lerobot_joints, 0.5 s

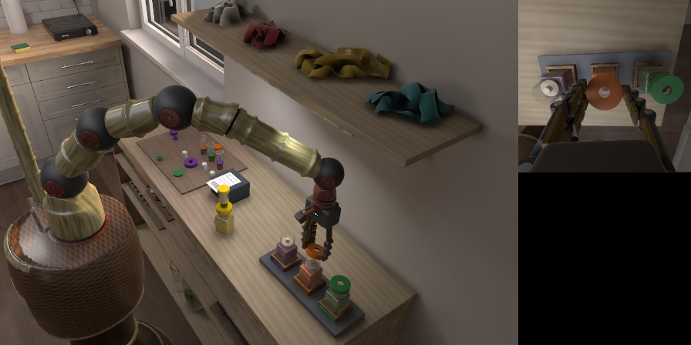R joints 45 39 19 59 0 63 -45, 559 -527 178, 0 0 -100, 0 -100 0, 56. Torso joints 272. Base. Camera -130 -1107 1112, 50 63 -60, 79 -61 2
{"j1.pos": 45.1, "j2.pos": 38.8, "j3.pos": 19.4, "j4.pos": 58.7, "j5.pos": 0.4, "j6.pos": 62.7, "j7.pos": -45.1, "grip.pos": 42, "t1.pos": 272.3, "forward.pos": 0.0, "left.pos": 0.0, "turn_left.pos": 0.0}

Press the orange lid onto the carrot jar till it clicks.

{"j1.pos": 48.8, "j2.pos": 31.9, "j3.pos": 23.6, "j4.pos": 65.6, "j5.pos": 10.9, "j6.pos": 52.5, "j7.pos": -54.8, "grip.pos": 30, "t1.pos": 272.3, "forward.pos": 0.1, "left.pos": 0.0, "turn_left.pos": 0.0}
